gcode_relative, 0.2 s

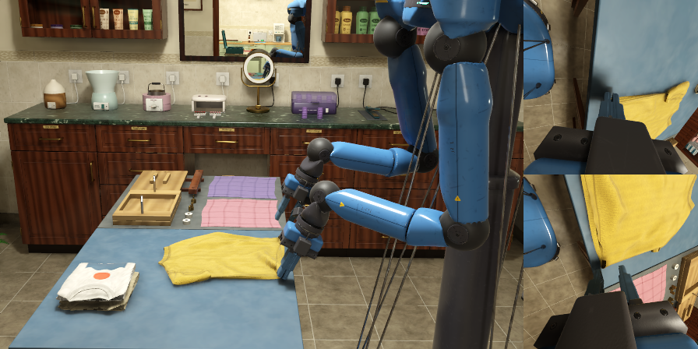R 366 -174 74, 42 0 -91, 91 0 42, 30. L 382 66 26, 42 0 -91, 91 0 42, 2. Base. Camera 473 1234 644, -3 -95 -30, -100 2 2

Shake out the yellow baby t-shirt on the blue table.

T1 G91 G1 X7.4 Y-2.1 Z2.1 A-0.3 B1.5 C0.0 S29.9
T2 G91 G1 X0.0 Y0.0 Z0.0 A0.0 B0.0 C0.0 S0.0
